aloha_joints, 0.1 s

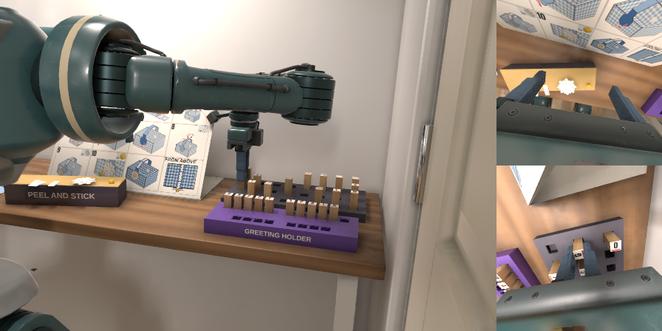R joints 81 63 -85 101 85 -88 -51, 458 -326 54, 0 0 -100, 100 -2 0, 15. L joints 99 12 -89 105 -80 90 -87, 356 -26 148, -1 0 -100, 0 -100 0, 110. Torso joints 343. Base. Camera -530 -570 353, 94 22 -26, 23 -97 3
[1.735, 0.213, -1.550, 1.830, -1.391, 1.579, -1.522, 1.00, 1.410, 1.093, -1.477, 1.756, 1.487, -1.531, -0.890, 0.14, 0.343, 0.000, 0.000, 0.000]

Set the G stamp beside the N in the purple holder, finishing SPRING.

[1.735, 0.213, -1.550, 1.830, -1.391, 1.579, -1.522, 1.00, 1.453, 1.098, -1.445, 1.763, 1.520, -1.597, -0.851, 0.00, 0.343, 0.000, 0.000, 0.000]
